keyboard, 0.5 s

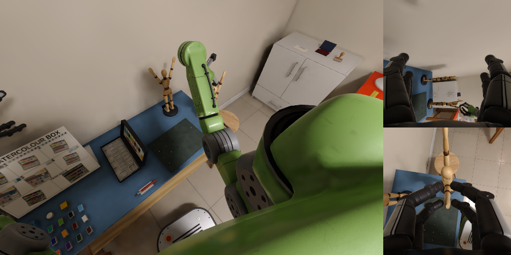R 83 500 580, 32 85 41, 77 1 -64, 11, tips 18 -14 147, 18 13 146, -18 14 146, -18 -15 146. L -617 396 336, 10 19 98, 32 -94 15, 126, tips 19 74 147, 18 -74 146, -18 -74 147, -18 74 147. Base. Head -30 56. Camera 1643, 0 83 56, 100 0 0

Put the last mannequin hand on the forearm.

R> a2 r9 s4 x1 thumb 0 5 0 index 0 -5 0 middle 0 -5 -1 ring 0 5 -1
